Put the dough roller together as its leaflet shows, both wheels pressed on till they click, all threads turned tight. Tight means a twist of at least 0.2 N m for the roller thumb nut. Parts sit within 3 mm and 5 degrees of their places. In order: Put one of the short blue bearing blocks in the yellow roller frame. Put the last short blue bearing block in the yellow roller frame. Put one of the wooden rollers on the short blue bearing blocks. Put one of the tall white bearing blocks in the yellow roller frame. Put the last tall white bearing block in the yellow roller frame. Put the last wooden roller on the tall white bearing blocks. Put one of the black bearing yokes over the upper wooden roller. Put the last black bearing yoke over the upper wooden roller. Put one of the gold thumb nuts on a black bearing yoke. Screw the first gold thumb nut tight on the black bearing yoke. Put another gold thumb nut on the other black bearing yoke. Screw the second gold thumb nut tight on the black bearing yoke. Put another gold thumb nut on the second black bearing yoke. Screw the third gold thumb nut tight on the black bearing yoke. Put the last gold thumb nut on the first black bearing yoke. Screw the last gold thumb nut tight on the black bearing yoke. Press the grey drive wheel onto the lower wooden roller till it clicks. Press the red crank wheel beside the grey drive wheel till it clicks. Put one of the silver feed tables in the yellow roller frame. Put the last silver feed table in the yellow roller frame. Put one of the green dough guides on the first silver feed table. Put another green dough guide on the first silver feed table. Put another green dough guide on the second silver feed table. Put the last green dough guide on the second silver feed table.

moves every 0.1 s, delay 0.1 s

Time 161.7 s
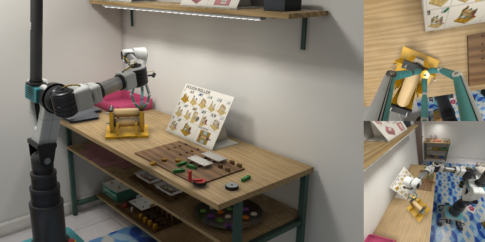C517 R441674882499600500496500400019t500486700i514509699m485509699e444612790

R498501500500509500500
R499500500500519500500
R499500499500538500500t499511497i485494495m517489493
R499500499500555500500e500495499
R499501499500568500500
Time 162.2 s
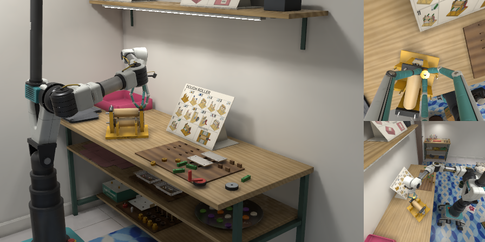C517 R441674882499600500471500404019t500486700i515508699m486510699e444611790

R499500498500574500500
R498501498500577500500e500494499
R498500498500578500500
R498500498500579500500e498491501
R497501498499579500500
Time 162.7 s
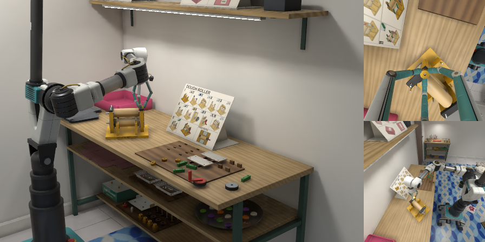C517 R441674881500600501404500473019t500486700i514508699m485509699e444608788

R497500499500578500500
R497501499500578500500e497493501
R496500499500578500500t499511496i485496495m517489493
R496500499500578500500e495490502
R496500500500578500500e494490503
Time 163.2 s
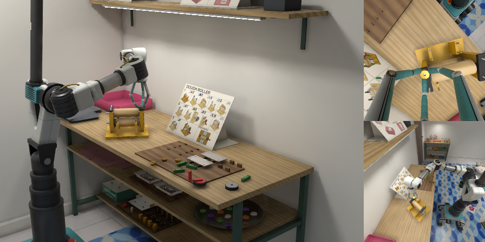C517 R441675881501600500429500571019t500486700i514509699m485509699e444605788

R496500500500578500500e494490502
R497500501500579500500e493490503
R497500501500579500500
R497500502501579500500t499510497i487493495e492489504
R497500502501578500500
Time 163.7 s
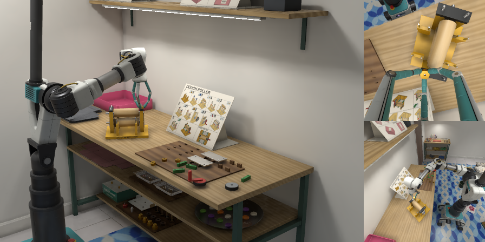C517 R440675881501600499528500596019t500486699i513510699m484509699e441600789

R498500502501578500500
R498500502500578500500e490489504
R498500502500578500500
R498500502500578500500e488487506
R499500501500578500500
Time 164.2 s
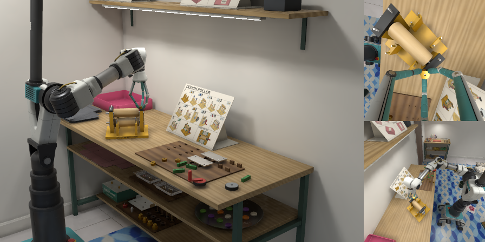C517 R440675881500600499597500523019t500486699i514509699m485509699e438595790

R499500501500578500500
R500500501500578500500e489489505
R500500501500575500500
R499500501500555499500
R499500500500532499500
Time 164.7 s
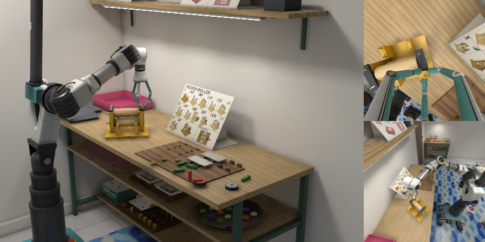C517 R441675882499600499569500428019t500486699i514509699m485510699e434590791

hold
R499500500500505500500
hold
hold
R498500500500499500500t499508498i489496497m513491495
R498499500500497499500t500503499i496499499m505497498
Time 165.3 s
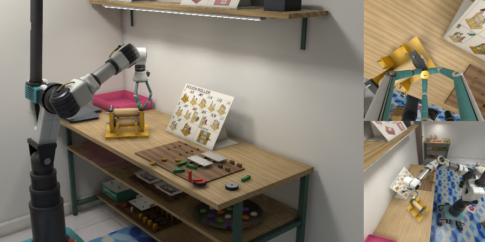C517 R441675882499600500554500416019t500486699i514509699m485510699e433589791

R498499500501495499500t500499500i501500500m499500500
R498499499501492499500t500499500i501500500m499501500
R499499499500484500500t500498500i501500500m499501500e502504501
R499499499500473500500t500498500i502501500m498501500
R499500499500455500500t500496500i503502500m497502500
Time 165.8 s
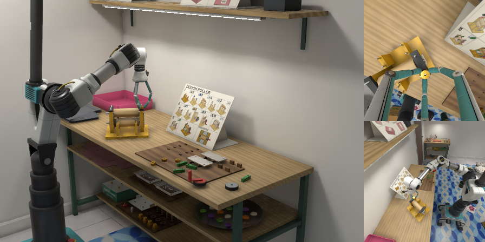C517 R441674882500600500562500421024t500484700i516510699m483511700e433588790

R499500498500439500500i502501500m498501500e510513498
R499500499500428500500t500496500
R499500499500423500500m500499500
R499499499500421500500t500498500e509516500
R499500499500421500500
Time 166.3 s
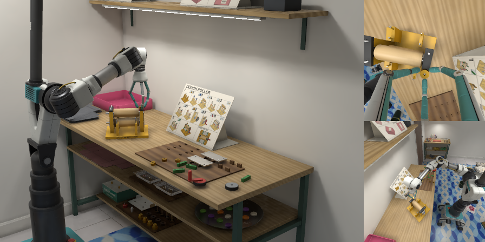C517 R441674881500600500599500487031t500479700i518511699m481512700e437593789

R499499500500420500500
R498500500500420500500e507515501
R499500500500420500500
R499500500500420500500
R498500500500420500500e504515502
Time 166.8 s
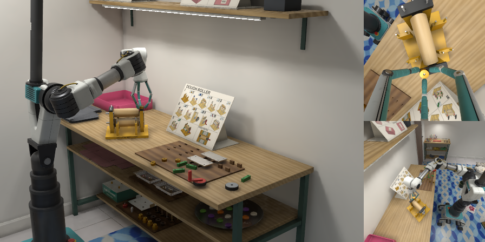C517 R441674881500600500558500582031t500478700i518511699m481511700e440598789

R499500500500420500500
R498499500500420499500e502510502
R498500500500420499500
R498500500500420500500
R499500500500420500500e502512503
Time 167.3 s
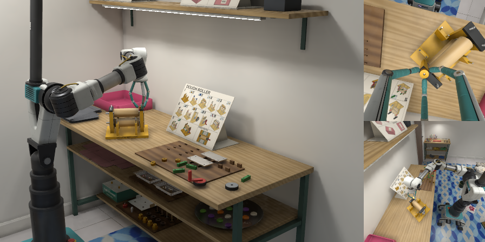C517 R441674881500600500455500589031t500478700i519511699m481511700e442603789

R499499500500420500500
R499500500500420500500e501510501
R498500500500420500500
R498500500500420500500e500507502
R498500500500420499500
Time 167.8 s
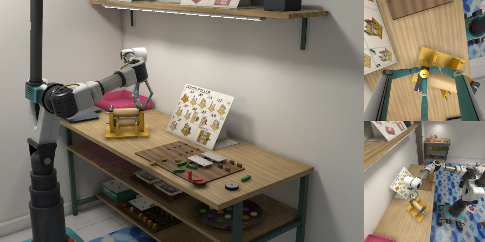C517 R441674881500600500400500502031t500478700i519511699m481511700e444607789

R498499500500423499500
R498499500500443500500
hold
R499500500500486500500
hold
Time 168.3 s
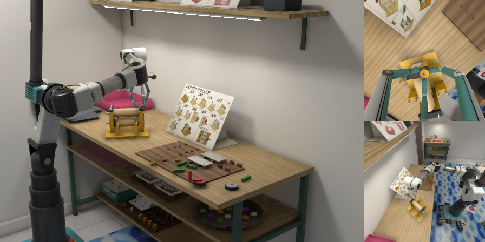C517 R441674881500600500436500423031t500478700i519511699m481511700e444610789

hold
hold
R498500500500501500500t500503500i498498500m502498500
R498500500500502500500t500505500i496497500m504497500
R498500500500504500500t500505500m504497500
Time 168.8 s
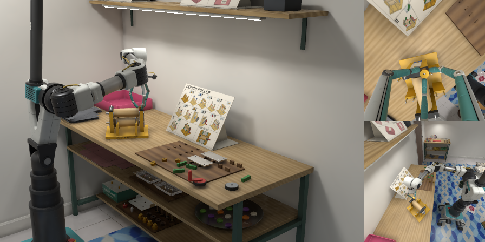C517 R441675881500600500439500421028t500480700i518511699m482510700e444610789

R499500500500505500500t500505500i496498500m504498500
R499500500500509500500t500501500i500499500m505498500
R499500500500516500500m501500500e499498499
R498500499500534500500t500507497i492496497m507496497
R499500499500552499500t500512496i485493495m512492495e498494501
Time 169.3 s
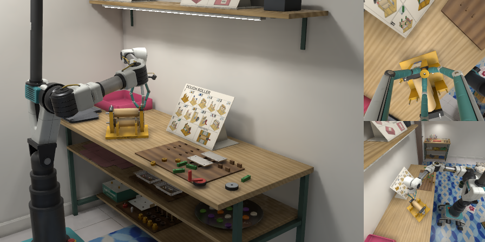C517 R441675881499600500429500429023t500482700i517509700m486509700e444610789

R499500499500566499500t500513496i485493495m512491495
R498499500500572500500t500514496i484492495m514491495e497492501
R498499500500575500500t500515495i483490493m517491493
R498499500500576500500t500516495i482489493m519490493
R498499500500576500500t500514495i484490493m517491493e497493500
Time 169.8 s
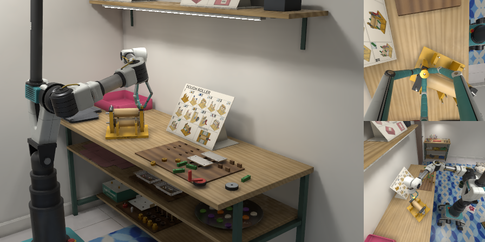C517 R441675881500600500401500511019t500484699i514508699m486507699e444607789

R498499499500576500500t500516495i481489493m518490493
R498499499500576500500e496490501
R498499500500576500500
R497499500500576500500t500515495i481489492e495490501
R497499500500576500500
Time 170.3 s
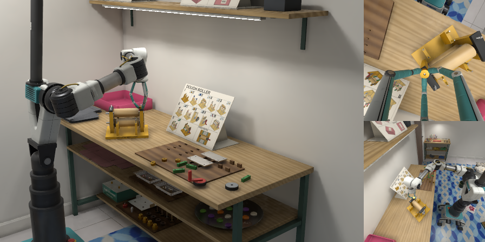C517 R441675881500600500458500591019t500484699i514509699m486507699e443604789

R497499500500576500500e494490503
R498499501500577500500
R498499501500577500500e494489503
R498499501500576500500
R498499501500576500500
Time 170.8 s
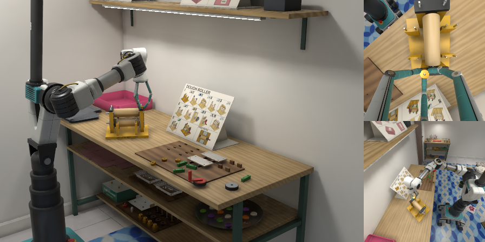C517 R441675881500600500557500582019t500484699i514509699m486507699e441600789

R498499501500576500500e491487502
R498499501500577500500i482488493m519490492
R498499501500577499500
R498499500500576499500e490486502
R499499501500576499500
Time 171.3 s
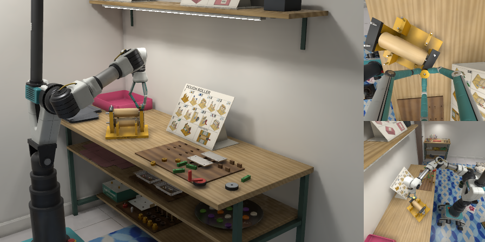C517 R441675881500600500600500494019t500485699i514509699m486508699e438594789

R499499500500576500500e489486502
R499499500500573500500
R499499500500554500500
hold
hold
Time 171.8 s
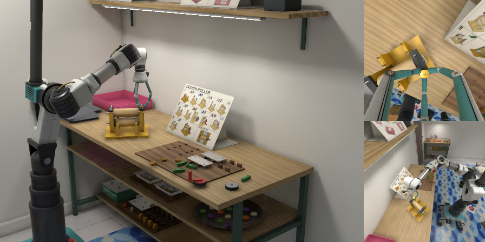C517 R441675881499600500556500417019t500485699i515508699m487508699e434589790

hold
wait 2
Rt500511497i485491495m514492495
R499499500500498500500t500504499i495497498m505497498
R499499500500495500500t500499500i501500500m499500500
R499499500500492500500t500499500i501501500m499501500
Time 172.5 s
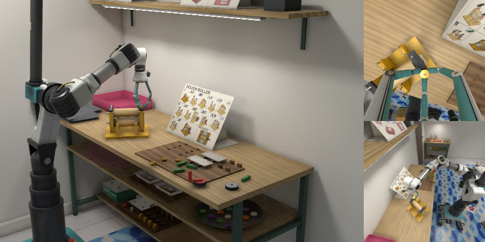C517 R441675881500600500550500414020t500484699i515509700m486508699e433588790

R499499500500483499500t500498500i502501500m499501500
R499499500500473499500t500498500i502501500m499501500e502505500
R498500500500455500500t500497500i503501500m498502500
R498500500500439500500i502501500
R498500500500427500500e510516499
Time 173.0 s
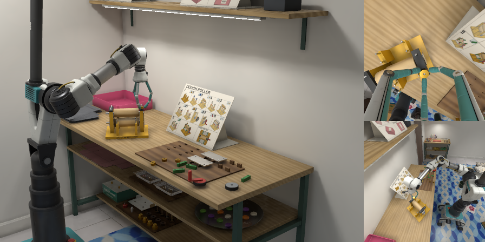C517 R441675881500600500572500430027t500481700i518510700m483510700e435589790

R499500500500422500500t500499500m499500500
R499499500500420500500m499500500
R498500500500419500500e509518501
R499500500500419500500
R499500500500419500500e506515501
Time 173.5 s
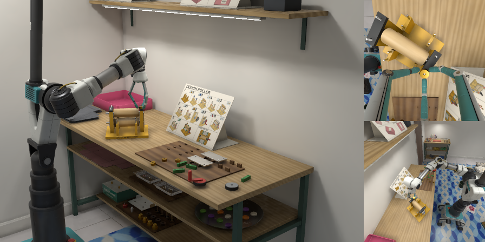C517 R441675881500600500597500525030t500479700i519511700m482511700e439596789

R498500500500419500500
R499500500500419500500e505515501
R499499500500419500500
R498498499500419500500e503512502
R498500500500419500500
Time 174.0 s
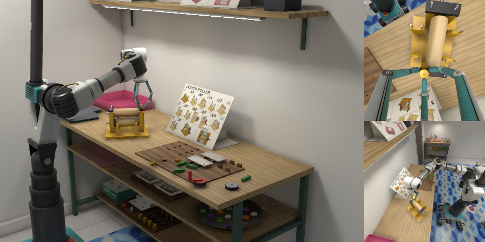C517 R441675881500600500521500598030t500479700i519511700m481511700e442601789

R499501500500419499500e503512502
R498500500500419499500
R498499500500418499500e501510502
R498499500500418500500
R499500500500419500500
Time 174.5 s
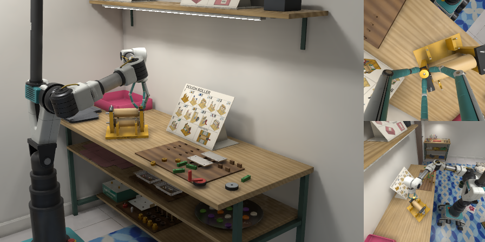C517 R441675881500600500423500563030t500479700i519511700m482511700e443605789

R498500500500419500500e501510502
R499500500500419499500
R499499500500419499500e500507502
R498499500500423499500
R498500500500443500500
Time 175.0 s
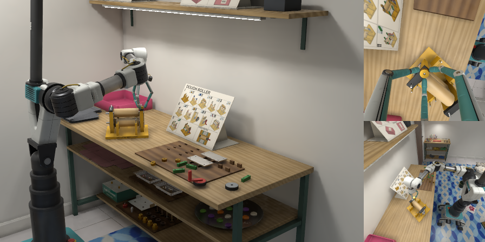C517 R441675881500600500409500460030t500479700i519511700m481511700e444609789

R498500500
R499500500500485500500
hold
hold
hold
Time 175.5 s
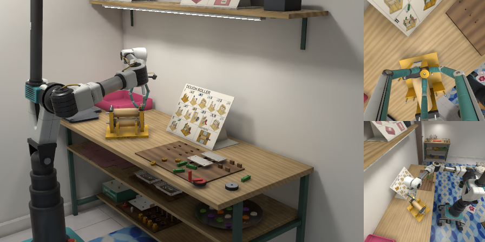C517 R441675881500600500439500420030t500479700i519511700m481511700e444611789

R498500500
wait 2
R499500500500502500500t500505500i495497500m505497500
R499500500500503500500
R499500500500504500500t500505500
R498500500500505500500t500505500i500500499m501500500
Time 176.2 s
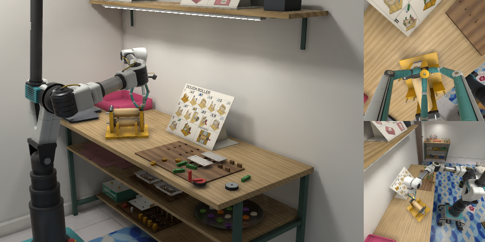C517 R441675881500600500438500421023t500483700i516509700m485509700e444611789

R498500500500509500500t500505498i492496497m507496497
R498500500500516500500t500510496i485491494m515491494e498496502
R498500499500533500500t500512495i481489493m517489493
R498499499500552500500t500510496i485492495m512491495
R499500500500565500500t500510497i486493496e498494500
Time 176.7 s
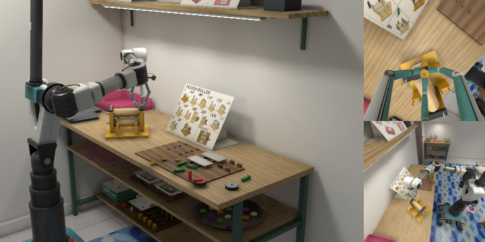C517 R441675881500600500422500438020t500484699i515508699m487509699e444610789

R499499500500572500500i486494496
R499499500499575500500
R498500500499576500500e496494501
R498500500500576500500
R498500500500576500500t500512496i485492494m514490494e496491502
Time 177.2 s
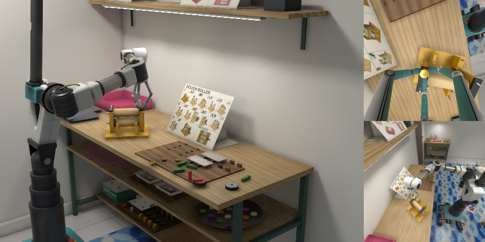C517 R441675881500600500405500530020t500484699i515508699m487508699e444607789

R498500500500576500500t500511497i487493495m512491495
R498499500500576500500t500512496i485492494m514490494
R498500500500576500500t500514496i483491494m516489494e495490502
R498500500500577500500t500515495i481490493m518488493
R498499500500577500500i482490493
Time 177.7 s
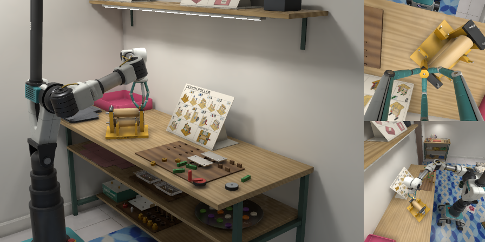C517 R441675881500600500477500597019t500484699i514508699m486508699e443604789

R498500500500577500500e495490501
R498500500500576500500m518488492
R498499500500576500500
R498499500500576500500e493489502
R498499500500576500500
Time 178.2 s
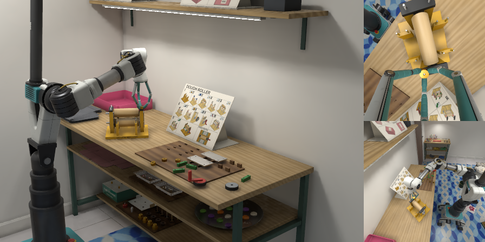C517 R441675881500600500572500570019t500484699i514508699m486508699e441599789

R498499500500576500500e492488503
R498500500500576500500
R498499500500576500500e490487504
R498499500500577500500
R498499500500577500500e488485503
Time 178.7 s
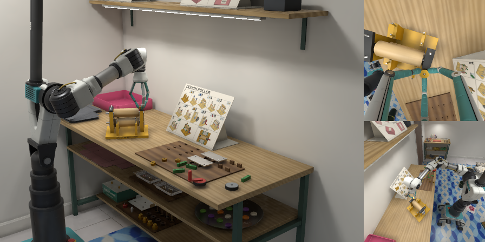C517 R441675881500600500597500474019t500484699i514509699m486508699e438594789

R498500500500573500500
R498499500500553499500i482488492m518486492
R498500500500531499500
Rt500510497i488492495m511490495
Rt500511497i487491495m512489495
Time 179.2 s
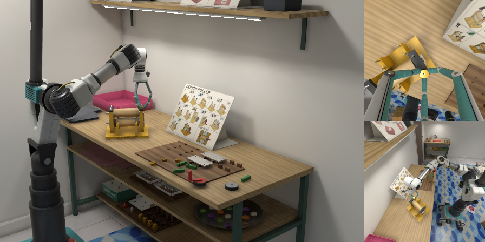C517 R441675881500600500552500415019t500484699i514508699m487508699e434589790

Rt500510497i488492495m511490495
hold
Rt500508498i490494497m509492497
R499499501500499500500t500503499i497498499m503497499
R499499501500497500500t500499500i501500500m499500500
R499499501500495500500t500499500i501501500m499501500
R498499500500492500500t500498500i501501500m499501500
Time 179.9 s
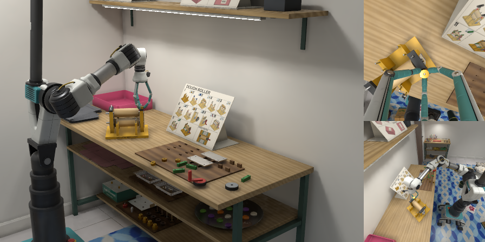C517 R441675881500600500551500414022t500483699i516509699m485509700e434589790

R498499500500484500500t500498500i502501500m498501500
R498499500500473500500t500497500e503506500
R499500500500455500500t500498500i502500500
R499500500500439500500i501500500m498501500e508514501
R499500500500427500500t500499500
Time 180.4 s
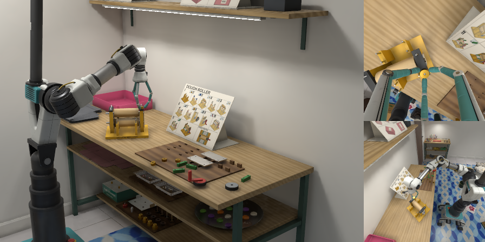C517 R441675881500600500572500431028t500480699i518510700m483510700e435590790

R499500499500422500500e510517500
R499499500500420500500
R498500500500419500500e508517501
R499499500500419500500i500501500
R499500499500419500500e506515501
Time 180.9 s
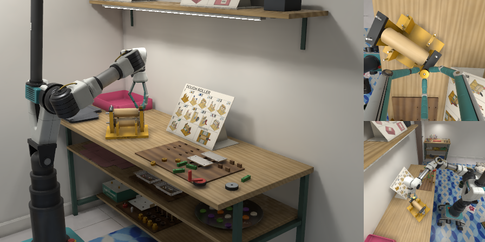C517 R441675881500600500597500526030t500479699i519510700m481511700e439596789

R499500500500419500500
R499500500500418500500
R498500500500418500500e504514501
R498500500500418500500
R498499500500419500500e502512502
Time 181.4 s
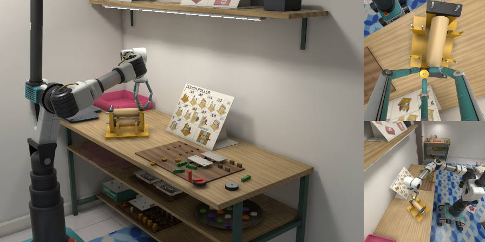C517 R441675881500600500520500598030t500479699i518511700m481511700e442602789

R498500500500419499500
R499500500500419499500e502510501
R498500500500419500500
R498500500500419500500e501510502
R499500500500419500500
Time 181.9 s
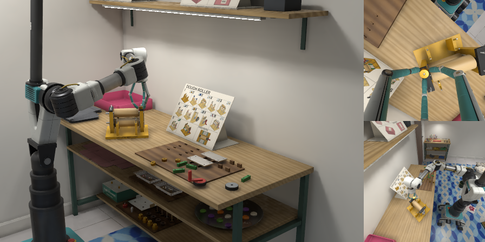C517 R441675881500600500422500562030t500479699i518511700m481511700e443606789

R499499500500418500500e500509503
R499500500500418499500
R498499500500418499500e500507502
R498500500500423500500
R498499500500443500500
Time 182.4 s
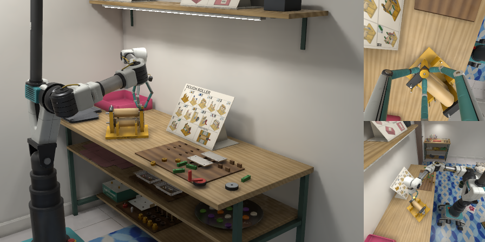C517 R441675881500600500409500458030t500479699i518511700m481511700e444609789

R499500500500467500500
hold
hold
hold
hold
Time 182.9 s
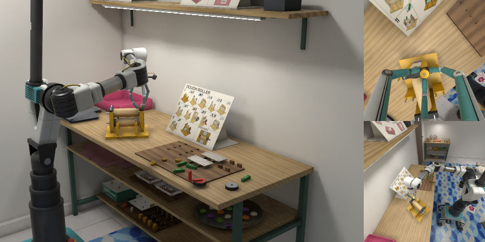C517 R441675881500600500440500420030t500479699i518511700m481511700e444611789

R498500500500501500500t500502501i498498500m503498500
R498500500500502500500t500504501i496497500m504497500
R498500500500504500500t500505500i496497500m504497500
R498500500500505500500t500506500i495497500m505497500
R498500500500509500500t500501500i499500500m505497500
R498500500500516500500t500504499i496498499m503498499
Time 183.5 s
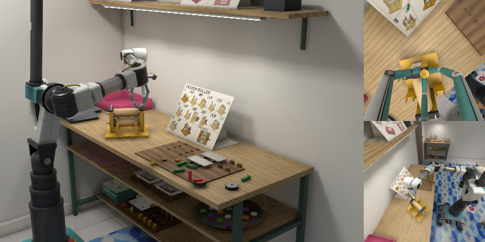C517 R441675881500600500438500421023t500482700i516509700m485509700e444611789

R499500500500534500500t500509496i488494495m510494495e499497499
R499500500500552500500t500513495i484492494m513492494
R499499499500565500500m513491495e498492501
R498499500500572500500i484493495
R498499500500575500500m513490494
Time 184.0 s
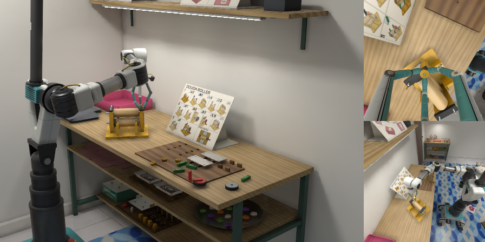C517 R441675881500600500409500459020t500484699i515507699m487509699e444610789

R498499500500576500500i483493494e497492501
R498499500500576500500t500513495i482493493m515489493
R498499500500576500500t500515495i480492492m517488492
R498499500500576500500i479491492m518487492e496492502
R498499500500576500500i480492492
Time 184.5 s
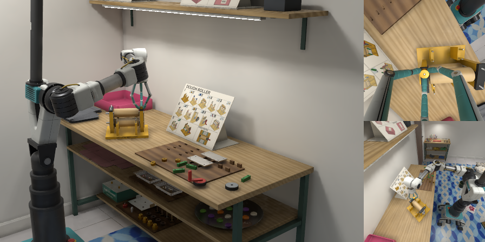C517 R441675881500600500417500556019t500484699i515507699m487508699e444606789

R498499500500576500500e495489502
R498499500500577500500
R498499500500577500500
R498499500500576500500e494489503
R498499500500576500500
